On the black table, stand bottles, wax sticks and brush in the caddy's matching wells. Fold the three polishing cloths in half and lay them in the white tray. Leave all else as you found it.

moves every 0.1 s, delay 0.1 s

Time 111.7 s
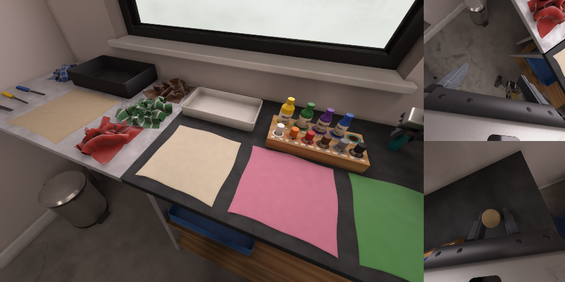C545 R654600353526587542584500446036e626536261 L382562277492597525595500531110e375535197 E492545

hold
R500500500500500500496
hold
R500500500500500500496
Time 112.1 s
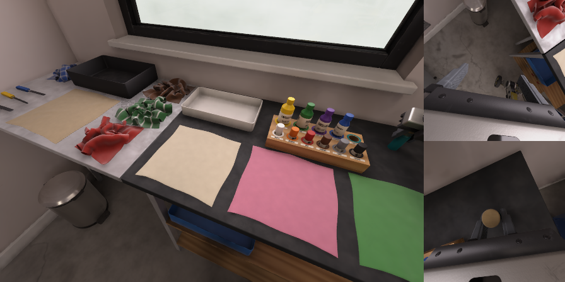C545 R654600353526587542584500446028e626536261 L382562277492597525595500531110e375535197 E492545

hold
R500500500500500500496
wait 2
R500496500
R500491500
R500483500
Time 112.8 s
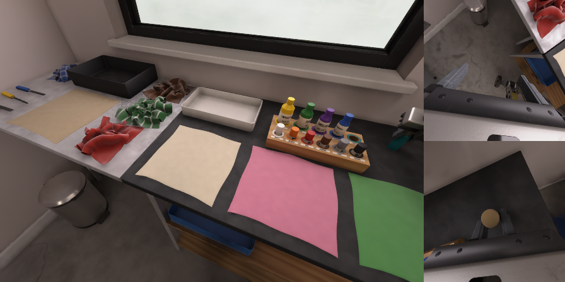C545 R654600353526587542584500446026e626536261 L382562277492597525595500531110e375535197 E492545

R499476500
R497471500
R492471501
R481480501500496499500
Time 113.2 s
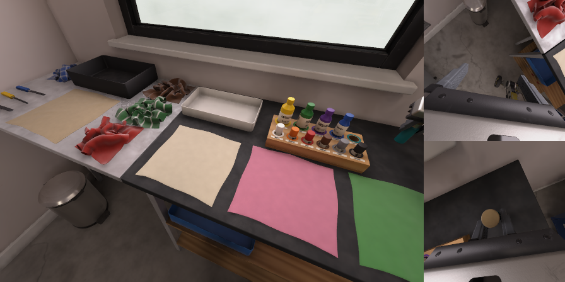C545 R654590353526587542584500446026e627534259 L382562277492597525595500531110e375535197 E492545

R470492501499491499500
R465498502500489500500
R463501502500490501500
R463501502500490501500
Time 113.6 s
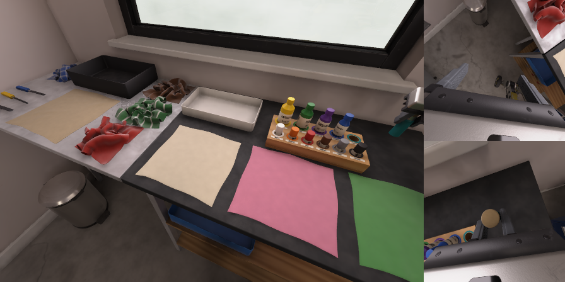C545 R642585353523586545590499456026e628533257 L382562277492597525595500531110e375535197 E492545

R463501502500490500500
R463500502500490500500
R464500502500491500500
R470503501500492500500
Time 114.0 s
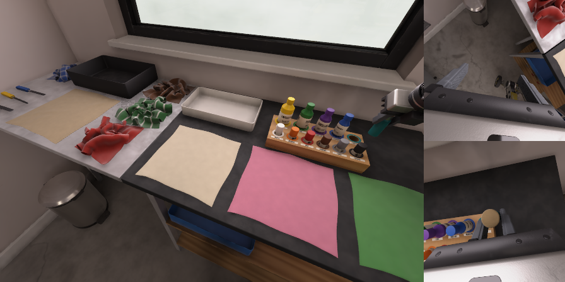C545 R626585354516586548595500469026e628533257 L382562277492597525595500531110e375535197 E492545

R478506501500494500500
R488508500
R496508500
R500505500
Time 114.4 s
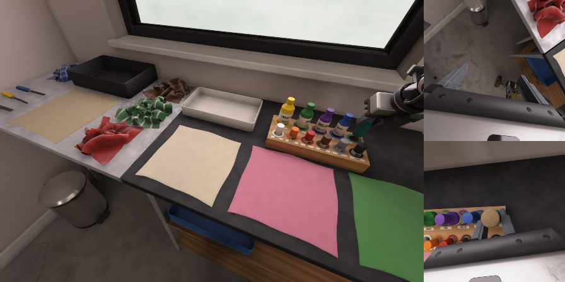C545 R617587354512586549597499477026e627534258 L382562277492597525595500531110e375535197 E492545

hold
hold
R500501500
R500504500500499501500
R500507500
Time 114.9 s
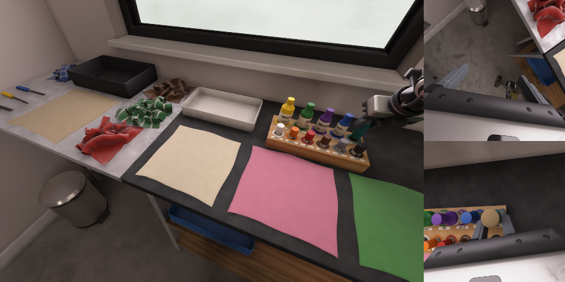C545 R617589354512586549597499477026e627534258 L382562277492597525595500531110e375535197 E492545

R500509499
R500512499
R500514500
R500513501
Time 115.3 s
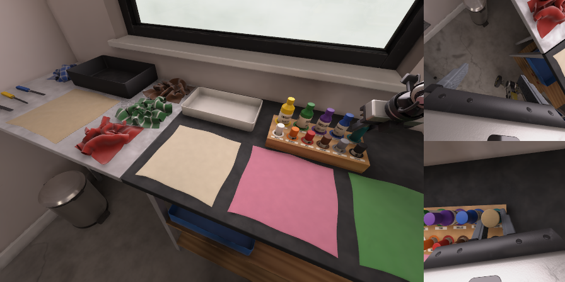C545 R617593354511587549598500478026e627534258 L382562277492597525595500531110e375535197 E492545

R500511500
R500507499
R500504500
R500502500
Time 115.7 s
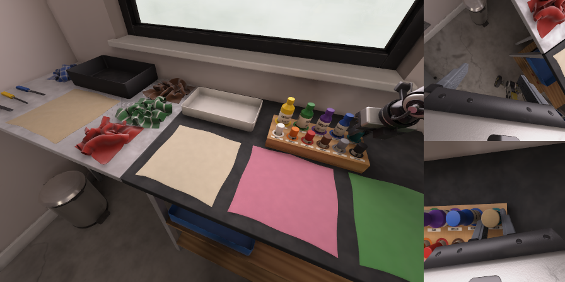C545 R616598354511587549598500478026e627535259 L382562277492597525595500531110e375535197 E492545

hold
hold
R500501500500500500510
R500501500500500500508
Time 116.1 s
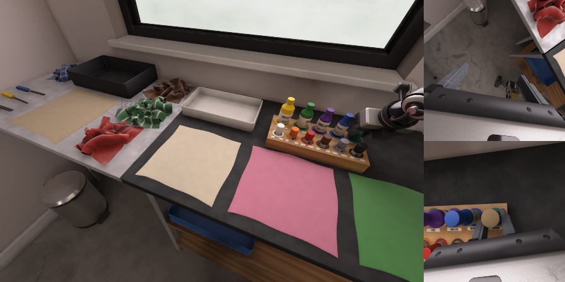C545 R616598354511586549598500478031e627535259 L382562277492597525595500531110e375535197 E492545

R500500500
hold
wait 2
R500495497 L503500502500499500460
R499489494 L508501505500498500460
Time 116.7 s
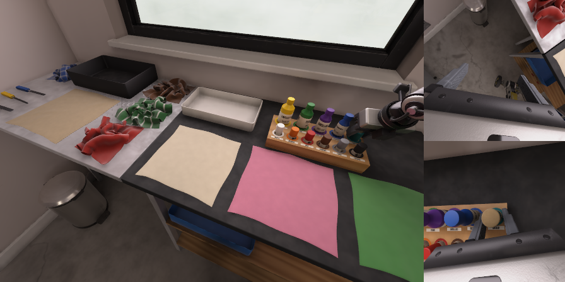C545 R616598354511587549598500478034e627535259 L382562277492597525595500532110e375535197 E492545

R498480489 L515501509499496499460
R495473484499500500500 L521501513499493499473
R492467478496498500500 L527502517498492499500
R487465474494495501500 L530502519498491499500
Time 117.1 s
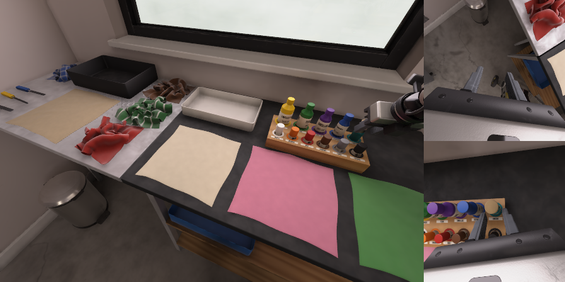C545 R615588348511587548598500478034e628533254 L389563281491597523592500539050e373534203 E492545

R478468478493493501500 L531502520498490498500
R471474485493492501500 L532503520498490498500
R475485494494488500500 L532503521498491499500
R485494500496484498500 L531502521499491499500
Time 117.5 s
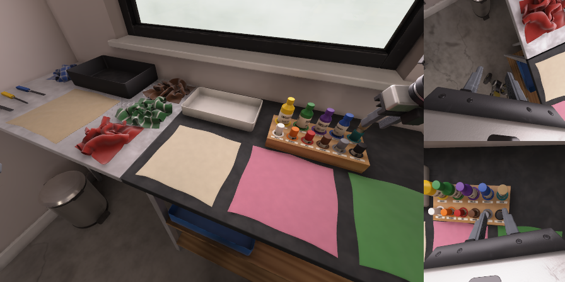C545 R605575340505591541599499490034e629531250 L403564290490598518586499552050e371531220 E492545

R491499502498483498500 L532502520499490498500
R491499503498483498500 L532502520498490498500e508492544
R488499504498482497500 L532502520498491498500e510492542
R485500505498482497500 L531502520499491499500e513492540
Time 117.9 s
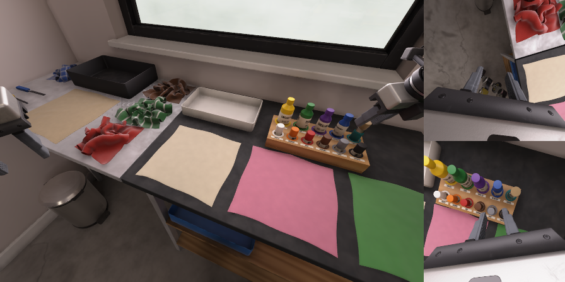C545 R601575341498593538599496515034e628532253 L417565299490598514577499563050e372528240 E492545

R483500506498483498500 L532503519499490499500e515494539
R482499507498483498500 L532502519498490498500
R482499507498482497500 L533502519498490498500
R481499507498482497500e496501517 L533502519498490498500
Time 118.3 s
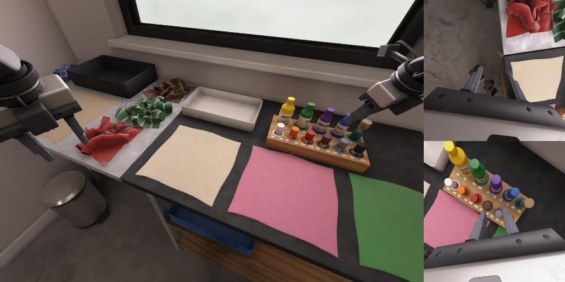C545 R593574343492594534591493541034e627533259 L430566308490599510567499574050e379525257 E492545

R481499506498483498500e495499517 L533502518498490498500
R482499506498483498500e495500518 L533503517499489498500
R482499506498483497500e494502518 L532503516500488498500
R482498507498483497500e493501519 L531502515500488498500
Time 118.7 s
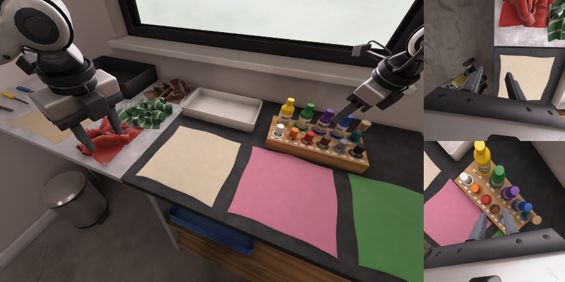C545 R585574346488595528577491564034e625534266 L445567316491599506554500584050e389524272 E492545

R481499506498482498500 L531501514500487498500
R481499506498482498500 L531502514500486498500
R482499506498483497500 L531503513500486498500
R482499507498483497500 L531503513500487498500
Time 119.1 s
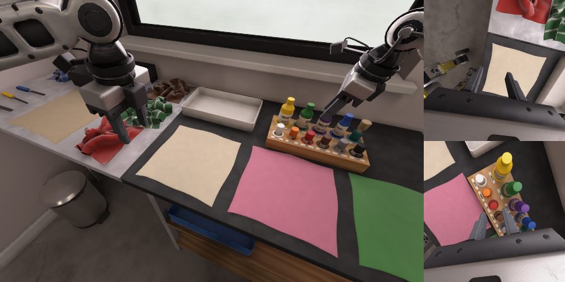C545 R577574349485597521557491582034e621534274 L458568322493600503536499593050e400523282 E492545

R482499507498483498500 L531502512500487498500
R482499506498483498500 L531502512501486498500
R482498506498483497500 L531502512501486498500
R482498506498482497500 L531502511500487498500
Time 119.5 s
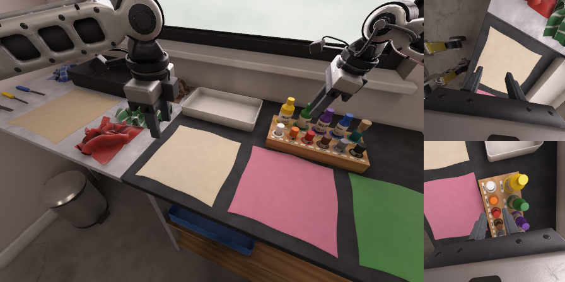C545 R569573351484598514533492594034e616534283 L472569327495600502516498599050e411524289 E492545

R483499506498482498500 L531502510500487497500
R483500506498483498500 L531502510500486497500e526496508
R482499507499483497500 L530502510500486498500e527496507
R482499507499483497500 L529501511501486498500
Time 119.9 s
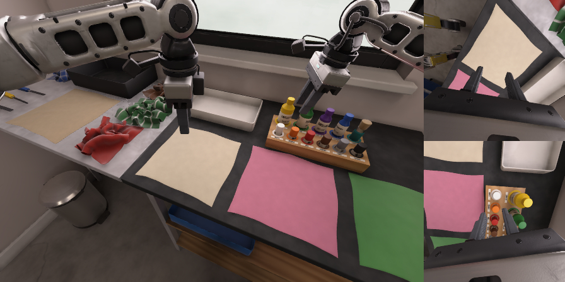C545 R562572354485599507507494600034e609534291 L485570332498600501495499600050e423523294 E492545

R483499506498483497500 L530502510500487498500
R483499506498482497500 L530502510500487498500
R483499506498482498500 L530502511500486498500
R483499506498483498500 L529502511501486498500
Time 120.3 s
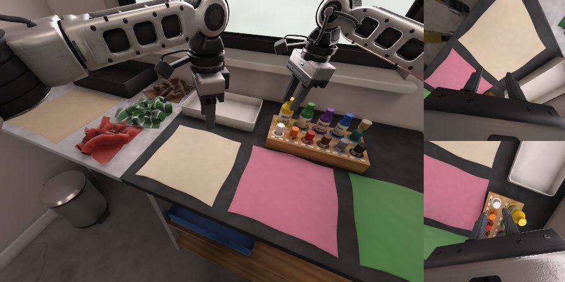C545 R554572357488599501480497598034e602533298 L498570337500600501474499597050e436523297 E492545

R485499506498485498500 L527502509501488498500
R487499506499487498500 L523502508500490498500
R491499504499491498500 L516501506500493499500
R494499502500494499500 L510500503501496499500
